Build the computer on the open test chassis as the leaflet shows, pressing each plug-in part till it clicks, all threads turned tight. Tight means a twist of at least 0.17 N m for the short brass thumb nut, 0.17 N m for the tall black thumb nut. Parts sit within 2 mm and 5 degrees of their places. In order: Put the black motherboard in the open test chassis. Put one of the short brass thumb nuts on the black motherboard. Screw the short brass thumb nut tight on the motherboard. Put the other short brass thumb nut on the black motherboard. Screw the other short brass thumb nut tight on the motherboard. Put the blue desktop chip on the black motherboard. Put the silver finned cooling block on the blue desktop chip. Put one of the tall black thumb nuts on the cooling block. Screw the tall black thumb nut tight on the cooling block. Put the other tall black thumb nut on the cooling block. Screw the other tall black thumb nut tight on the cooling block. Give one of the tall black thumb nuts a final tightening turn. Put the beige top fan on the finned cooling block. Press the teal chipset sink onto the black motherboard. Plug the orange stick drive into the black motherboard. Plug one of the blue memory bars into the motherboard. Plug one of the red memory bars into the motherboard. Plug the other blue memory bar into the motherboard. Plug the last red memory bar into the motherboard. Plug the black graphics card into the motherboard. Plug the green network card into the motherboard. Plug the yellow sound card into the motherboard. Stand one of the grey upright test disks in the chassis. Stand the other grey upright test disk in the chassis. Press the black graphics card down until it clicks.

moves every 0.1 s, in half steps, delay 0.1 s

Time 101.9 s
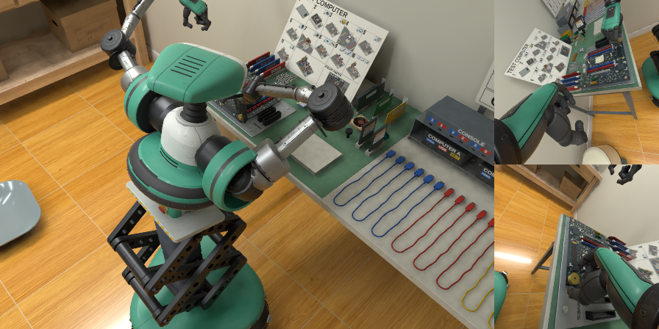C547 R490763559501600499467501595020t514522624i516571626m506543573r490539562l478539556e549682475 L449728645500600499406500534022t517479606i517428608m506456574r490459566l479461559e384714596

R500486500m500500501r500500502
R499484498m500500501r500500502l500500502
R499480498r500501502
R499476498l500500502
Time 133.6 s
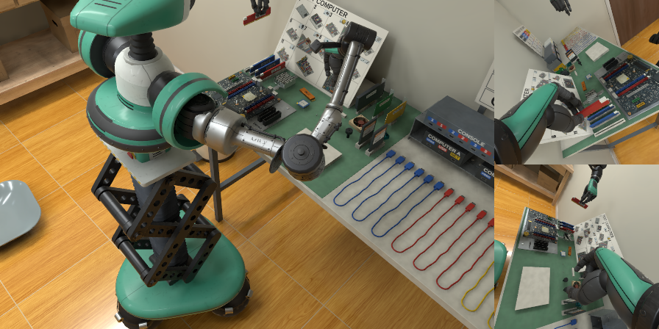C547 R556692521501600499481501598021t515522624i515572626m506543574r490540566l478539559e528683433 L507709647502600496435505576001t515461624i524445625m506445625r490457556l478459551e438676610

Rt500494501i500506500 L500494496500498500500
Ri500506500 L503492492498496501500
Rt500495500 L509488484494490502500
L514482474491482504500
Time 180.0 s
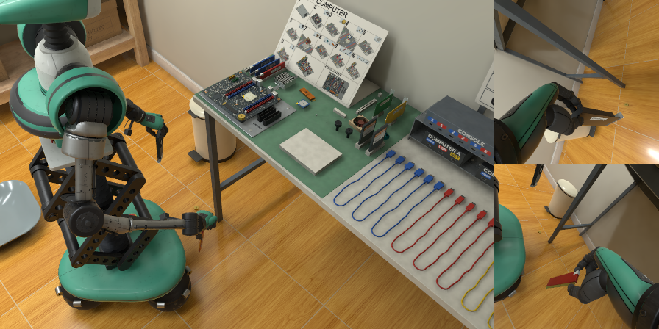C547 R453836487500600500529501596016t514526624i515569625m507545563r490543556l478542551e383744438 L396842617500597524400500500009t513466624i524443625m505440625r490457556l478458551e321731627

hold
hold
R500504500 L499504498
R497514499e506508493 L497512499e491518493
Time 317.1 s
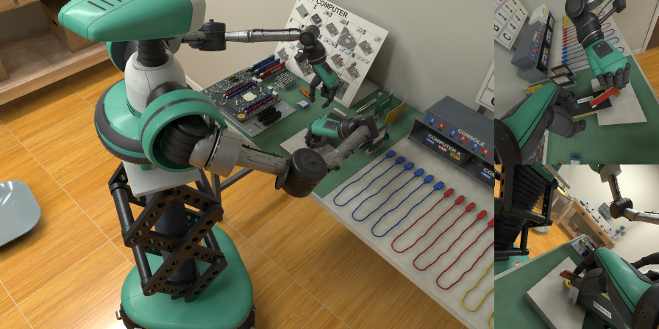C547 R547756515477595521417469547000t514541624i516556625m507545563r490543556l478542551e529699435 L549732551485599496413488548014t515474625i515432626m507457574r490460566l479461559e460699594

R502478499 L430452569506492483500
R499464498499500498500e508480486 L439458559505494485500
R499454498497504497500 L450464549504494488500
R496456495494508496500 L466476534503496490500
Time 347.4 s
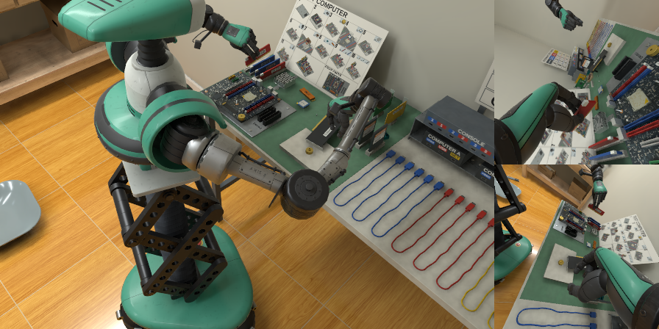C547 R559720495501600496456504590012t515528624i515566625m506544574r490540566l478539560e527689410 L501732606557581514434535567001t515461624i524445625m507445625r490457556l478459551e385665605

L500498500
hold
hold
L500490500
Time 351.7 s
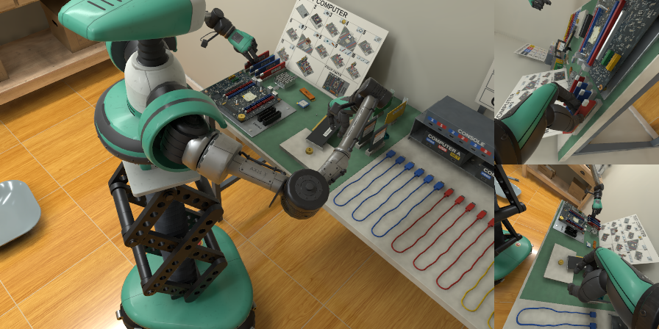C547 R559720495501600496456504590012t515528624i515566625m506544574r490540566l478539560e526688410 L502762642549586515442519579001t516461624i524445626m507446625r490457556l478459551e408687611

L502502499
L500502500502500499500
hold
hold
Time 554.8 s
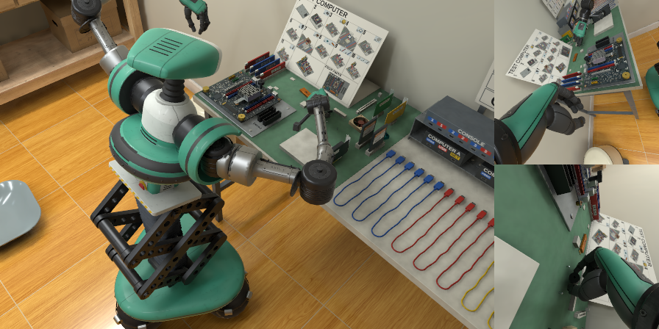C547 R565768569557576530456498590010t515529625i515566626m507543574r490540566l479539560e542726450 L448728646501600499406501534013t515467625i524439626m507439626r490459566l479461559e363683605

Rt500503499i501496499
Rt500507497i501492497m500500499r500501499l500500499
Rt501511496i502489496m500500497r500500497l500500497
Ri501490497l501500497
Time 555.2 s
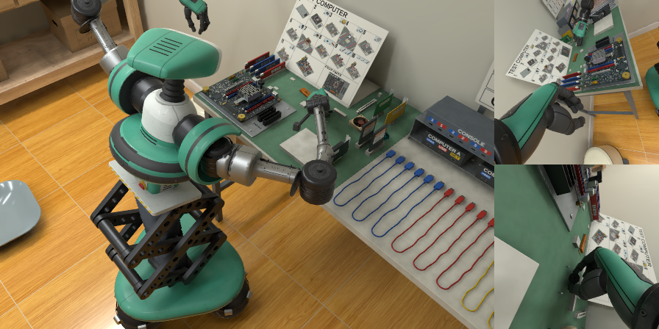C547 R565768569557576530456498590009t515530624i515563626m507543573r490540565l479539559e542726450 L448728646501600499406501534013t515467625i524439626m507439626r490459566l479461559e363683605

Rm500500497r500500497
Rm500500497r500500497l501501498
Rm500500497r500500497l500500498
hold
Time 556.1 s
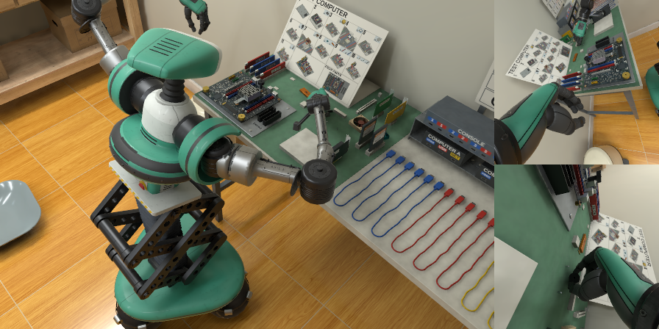C547 R565766569557577530456498590008t515531624i516563626m507543565r491541557l479541552e542724450 L448728646501600499406501534013t515467625i524439626m507439626r490459566l479461559e363683605

R496462495486500526500i501488497r499501499l500501499
R495468493481500539500
R492482490477500547500
R492488490474500550500i502488496m500501499r500502499
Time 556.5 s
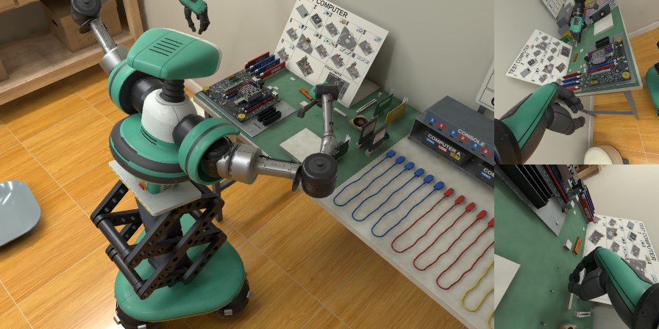C547 R564761567536591519456498590008t515531624i515564626m507544563r490541557l478541551e544722455 L448728646501600499406501534013t515467625i524439626m507439626r490459566l479461559e363683605

R492490490474500550500
R494490489476500550500e510488550
R494492489477500547500
R495494491479500542500
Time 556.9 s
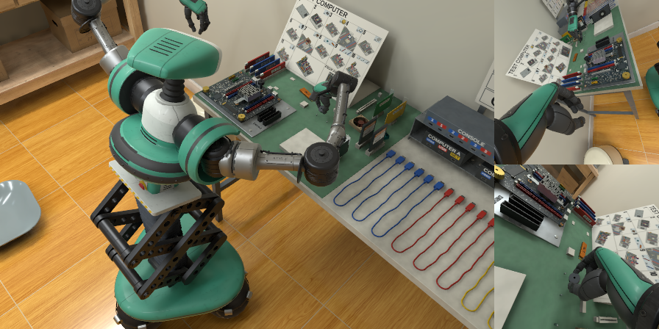C547 R561759564498600501457499590009t515531624i515563625m507545563r490543556l478542551e546720464 L448728646501600499406501534013t515467625i524439626m507439626r490459566l479461559e363683605

R492502490480500537500
R493502492484500532500
R495504491485500527500
R495506491486500526500
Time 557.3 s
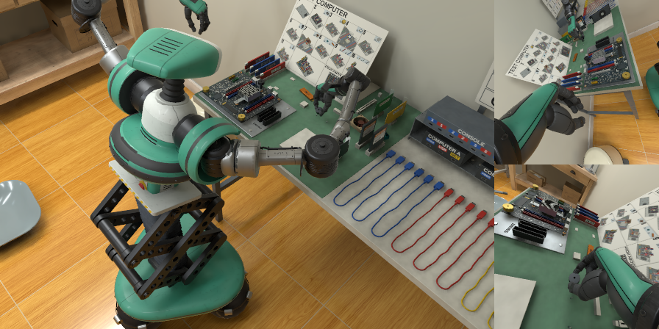C547 R559759562479597490457499590009t515531624i515563625m507545563r490543556l478542551e547721471 L448728646501600499406501534013t515467625i524439626m507439626r490459566l479461559e363683605

R492506490488500526500
R494506489488500524500
R494506489486500525500
R493506492486500525500
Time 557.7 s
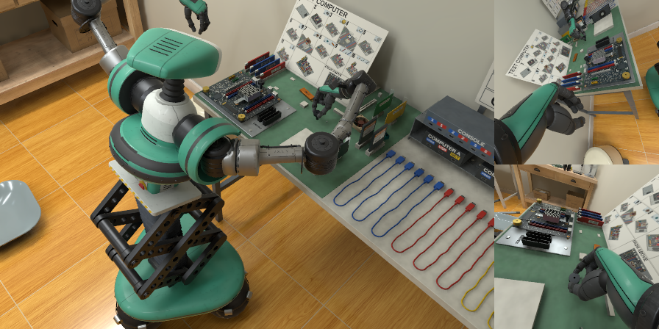C547 R557760559459589481457500590009t515531624i515563625m507545563r490543556l478542551e547723476 L448728646501600499406501534013t515467625i524439626m507439626r490459566l479461559e363683605

R493506492488500524500
R495504493491500521500
R495504493493500515500
R497502497495500508500e500498506
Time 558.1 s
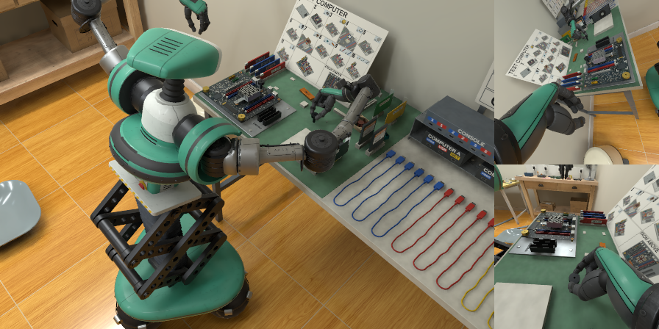C547 R555761558449582476457500590009t515531624i515563625m507545563r490543556l478542551e547726480 L448728646501600499406501534013t515467625i524439626m507439626r490459566l479461559e363683605

hold
R500498500
hold
hold
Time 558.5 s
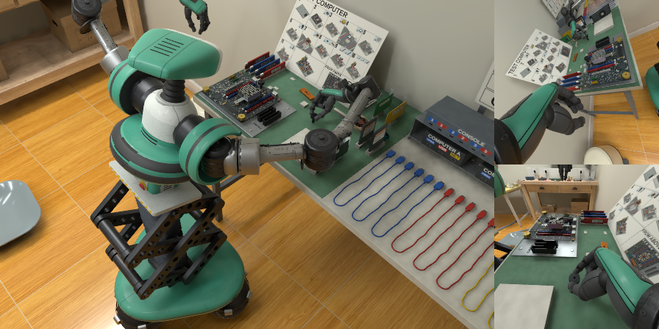C547 R555761558448581475457501590009t515531624i515563625m507545563r490543556l478542551e547725480 L448728646501600499406501534013t515467625i524439626m507439626r490459566l479461559e363683605

hold
hold
R498502501500500496500
R497504499502500493500
R497504499502500495500
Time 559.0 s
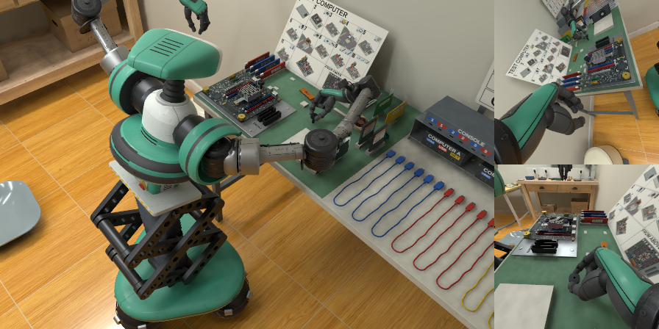C547 R555762558449582475457501590009t515531624i515563625m507545563r490543556l478542551e547725479 L448728646501600499406501534013t515467625i524439626m507439626r490459566l479461559e363683605

R499504498
R500504500
R500504500
R500504500
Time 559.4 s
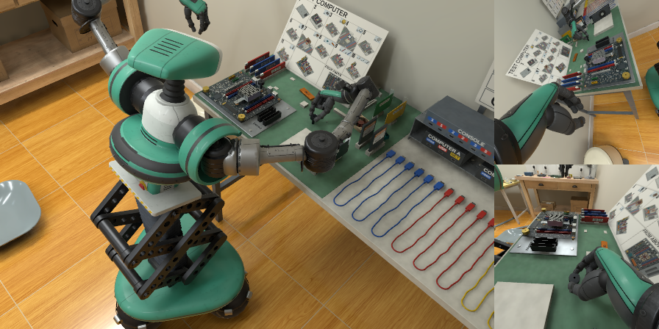C547 R555763558450583476457501590009t515531624i515563625m507545563r490543556l478542551e547725479 L448728646501600499406501534013t515467625i524439626m507439626r490459566l479461559e363683605

R499504498
R500498500
R500498500
hold
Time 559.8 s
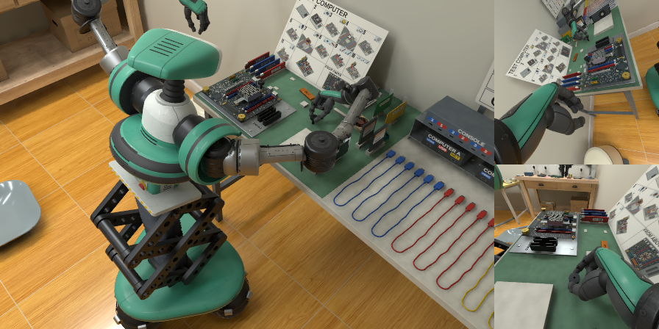C547 R555763558450583476457501590009t515531624i515563625m507545563r490543556l478542551e547725479 L448728646501600499406501534013t515467625i524439626m507439626r490459566l479461559e363683605

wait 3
Rt501508498i501492498
Rt500502500i500498500
Rt500499500i500501500
Rt500499500i500501500
Rt500498500i500502500
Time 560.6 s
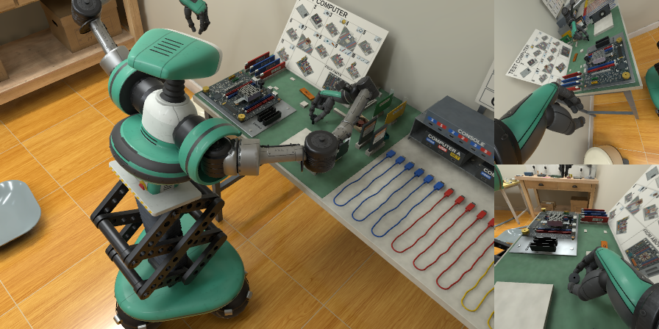C547 R555763558450583476457501590012t515529625i515565626m507545563r490543556l478542551e547725479 L448728646501600499406501534013t515467625i524439626m507439626r490459566l479461559e363683605

Rt500498500i500502500
Rt500493500i500506500m500500502r500499502l500499502
Rt500493500i500506500m500499506r500497503l500499504
Rr500499505l500499503
R499498498m499500506r500499503l501499505
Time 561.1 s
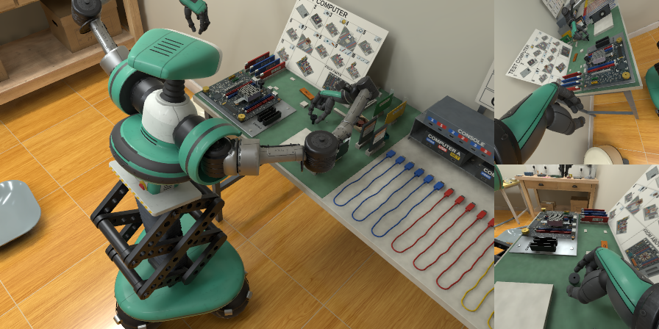C547 R555763558450583476457501590021t515522625i515572626m507544567r490541559l478540554e547725479 L448728646501600499406501534013t515467625i524439626m507439626r490459566l479461559e363683605

Rm499500506r500500502
Rr500500502l501499504
Rm500500502r500500502l500500502
Rm500500502r500500502
Rr500500502l500500501
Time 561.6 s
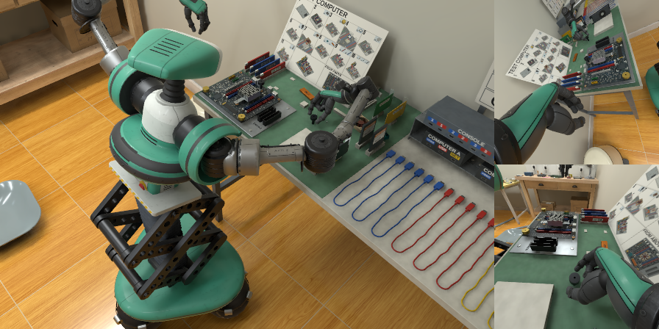C547 R555763558450583476457501590022t515521625i515572626m506544574r490541563l478539559e547725478 L448728646501600499406501534013t515467625i524439626m507439626r490459566l479461559e363683605

Rr500500502
Rr500500502
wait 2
R500490500t500502500i500498500
R500478500500498500500
R498462501503490497500r500499501
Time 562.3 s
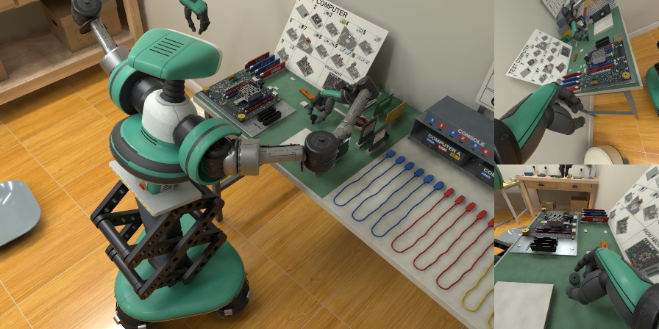C547 R555761558450583476457501590021t515522625i515572626m506544574r490541565l478539560e547725479 L448728646501600499406501534013t515467625i524439626m507439626r490459566l479461559e363683605

R496456501507480491500
R494464500515464484500
R494476500519448478500
R493486498523438476500e494482530
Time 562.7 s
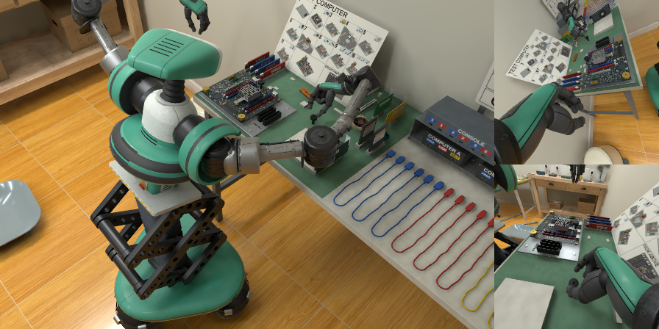C547 R555754558462589474441499581020t515523625i515571626m506544574r490540566l478539560e547722483 L448728646501600499406501534013t515467625i524439626m507439626r490459566l479461559e363683605

R493486498526436477500
R492486497531436480500
R494488496532436482500
R496488495531438486500
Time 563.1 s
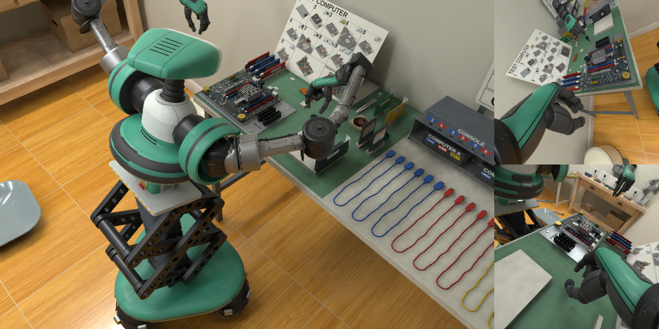C547 R554752558488597481411498546020t515523625i515571626m506544574r490540566l478539560e546719486 L448728646501600499406501534013t515467625i524439626m507439626r490459566l479461559e363683605

R496492495528444489500e500494500
R496510495522458492500
R499528496515472494500
R499534498507486497500
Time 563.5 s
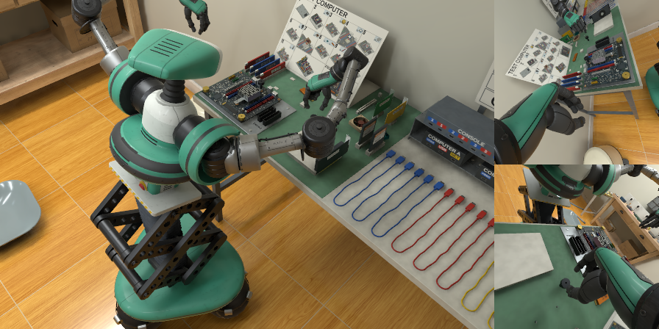C547 R554753557499600498400500510020t515523625i515571626m506544574r490540566l478539560e547720486 L448728646501600499406501534013t515467625i524439626m507439626r490459566l479461559e363684605

R499528498
R500516500
hold
hold
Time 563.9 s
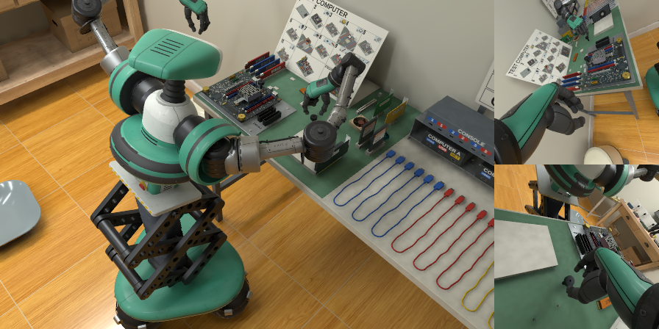C547 R554757557500600499400500508020t515523625i515571626m506544574r490540566l478539560e547722485 L448728646501600499406501534013t515467625i524439626m507439626r490459566l479461559e363684605

hold
hold
R500504500
R502510499
R502518499
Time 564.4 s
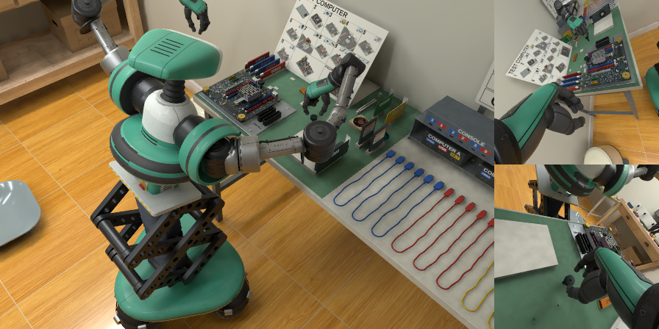C547 R554759557500600499400500508020t515523625i515571626m506544574r490540566l478539560e547722485 L448728646501600499406501534013t515467625i524439626m507439626r490459566l479461559e363684605

R502522499
R500520500
R500514500
hold
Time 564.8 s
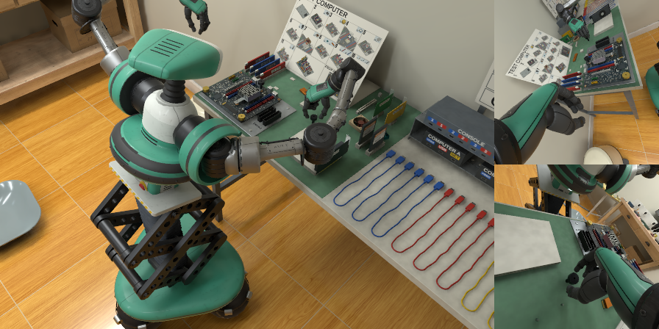C547 R555763557500600499400500508020t515523625i515571626m506544574r490540566l478539560e547724485 L448728646501600499406501534013t515467625i524439626m507439626r490459566l479461559e363684605

R500502500
Rt500503500i500496500
Rt500505500i500493500
R500500500498500501500t500505500
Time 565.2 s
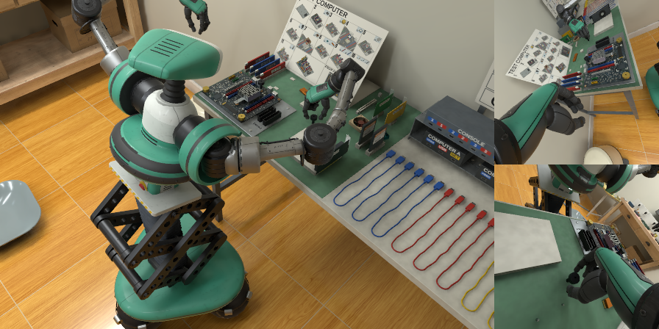C547 R555763557500600499400500508014t515526625i515566626m506544574r490540566l478539560e547724485 L448728646501600499406501534013t515467625i524439626m507439626r490459566l479461559e363684605

Rt500505500i500493500
Rt499505500i500493500
Rt500502499i500496499
Rt500506498i501492497m500500498r500501498l501500499
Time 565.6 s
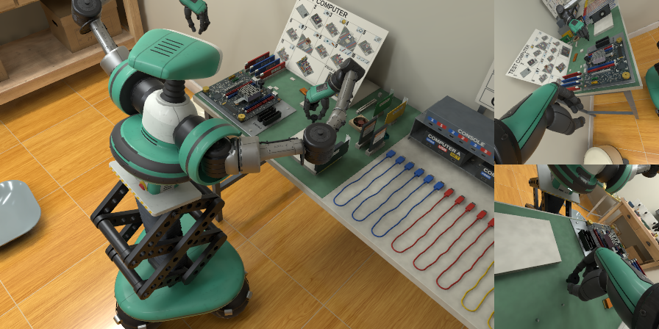C547 R555763557500600499400500508011t515528625i515563626m506544574r490540566l478539560e547724485 L448728646501600499406501534013t515467625i524439626m507439626r490459566l479461559e363684605

Rt502511497i502489496m500500497r500500497l501500497
Ri502491497r500500497
Rt502512497i502491497m500500497r500500497l501500497
Rm500500497r500500497l501500498
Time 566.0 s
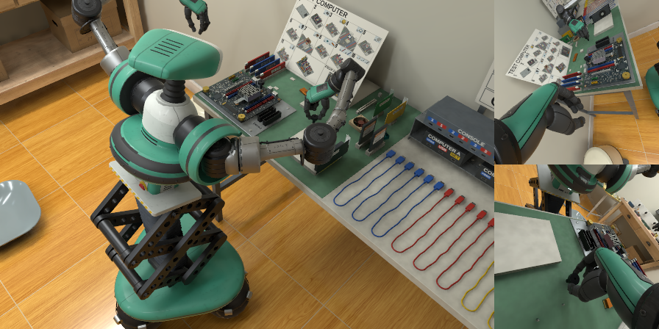C547 R555763557500600499400500508010t515529624i516562625m506544571r490540562l479539556e547724485 L448728646501600499406501534013t515467625i524439626m507439626r490459566l479461559e363684605

Ri501490497m500500497r500500497l500500498
Rm500500497r500500497l500500498
R499498498
R499490498m500500497r500501497l500501498
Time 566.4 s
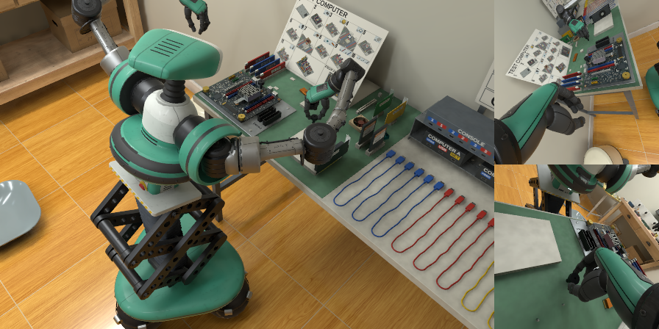C547 R555763557500600499400500508010t515529624i516562625m506544568r491540560l479539554e547724485 L448728646501600499406501534013t515467625i524439626m507439626r490459566l479461559e363684605

R498478501
R494460502500498500500m500500497l500501498e498478505
R485446506500494500500
R458444514500486500500m500500497r499501499l500501499
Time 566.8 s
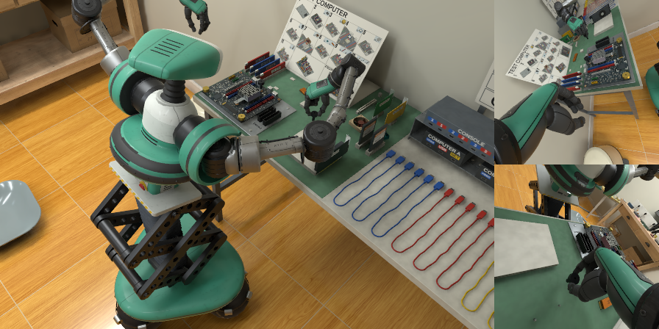C547 R554756558500600499400500506010t515529624i516562625m506545564r491541557l479541552e546721486 L448728646501600499406501534013t515467625i524439626m507439626r490459566l479461559e363684605

R427454523500474500500
R404472530500466500500
R395484533500462500500m500501500r500501499l500501499e490490540
R391492535500462500500e486490548
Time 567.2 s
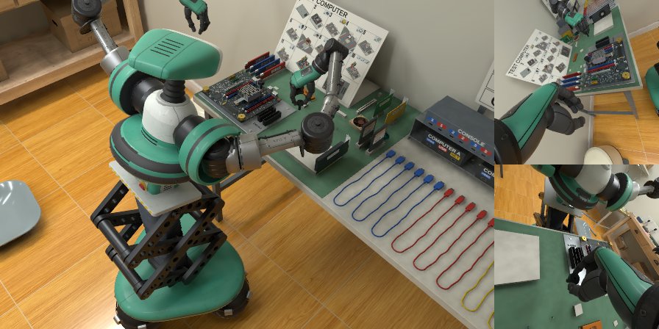C547 R536749563500600499401500484010t515529624i516562625m506545562r490542557l478542551e545718493 L448728646501600499406501534013t515467625i524439626m507439626r490459566l479461559e363684605

R392492536500460500500e481492558
R391494535501460502500e478496562
R391494535501460502500e473494566
R391492535501462502500e467492570
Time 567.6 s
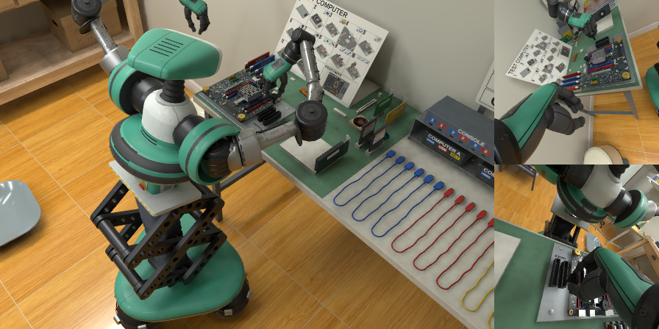C547 R511748572500600499411500454010t515529624i516562625m506545563r490542556l478542551e541717505 L448728646501600499406501534013t515467625i524439626m507439626r490459566l479461559e363683605

R391494535501462502500e460490571
R395492533501462502500e452474571
R402496530500464500500e449474564
R426508524500474500500e459488550
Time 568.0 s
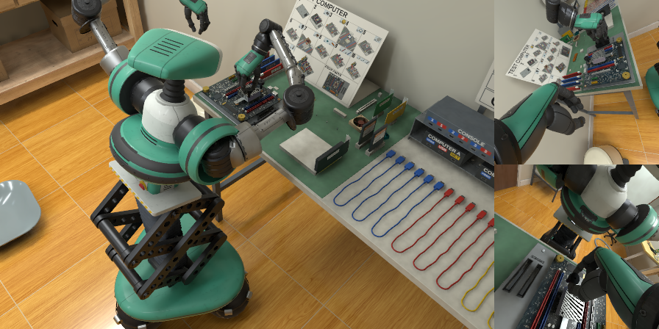C547 R492747578500600499424499434010t515529624i516562625m506545563r490542556l478542551e531712520 L448728646501600499406501534013t515467625i524439626m507439626r490459566l479461559e363683605

R451522516500482500500
R478526508501492502500
R492522501
R499512498
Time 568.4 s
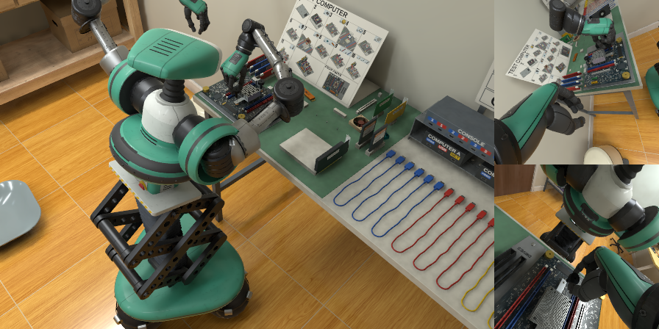C547 R485751580500600498430499429010t515529624i516562625m506545563r490542556l478542551e528714525 L448728646501600499406501534013t515467625i524439626m507439626r490459566l479461559e363683605

hold
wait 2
R502500499
hold
hold
